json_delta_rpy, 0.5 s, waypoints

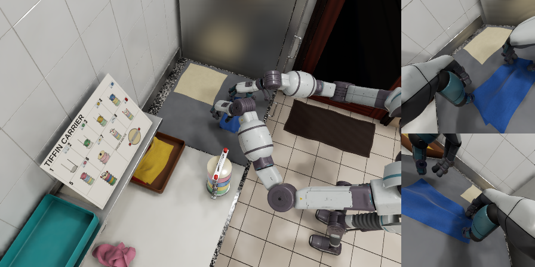R 862 -224 26, 20 1 -98, 97 16 20, 36, tips 21 32 153, 30 88 155, 6 88 155. L 891 -41 74, 0 -1 -100, -98 22 -1, 30, tips 22 -33 154, 29 -83 155, 6 -84 155. Base. Camera 629 892 1519, 20 -47 -86, -92 -39 0

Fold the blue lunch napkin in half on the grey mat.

{"right": {"position": {"x": -17.3, "y": -0.9, "z": -3.8}, "rotation": {"roll": 0.0, "pitch": 0.1, "yaw": 0.0}, "grip": 0.37, "thumb": {"thumb_x": 0.9, "thumb_y": -8.7, "thumb_z": 1.1}, "index": {"index_x": 0.0, "index_y": 0.4, "index_z": -0.1}, "middle": {"middle_x": -0.1, "middle_y": -0.6, "middle_z": 0.3}}, "left": {"position": {"x": 0.3, "y": -0.1, "z": -0.2}, "rotation": {"roll": 0.0, "pitch": 0.0, "yaw": 0.2}, "thumb": {"thumb_x": 0.0, "thumb_y": -0.1, "thumb_z": 0.0}, "index": {"index_x": 0.0, "index_y": -0.2, "index_z": 0.0}, "middle": {"middle_x": 0.2, "middle_y": 0.0, "middle_z": 0.4}}, "base": {"forward": 0.0, "left": 0.1, "turn_left": 0.0}}
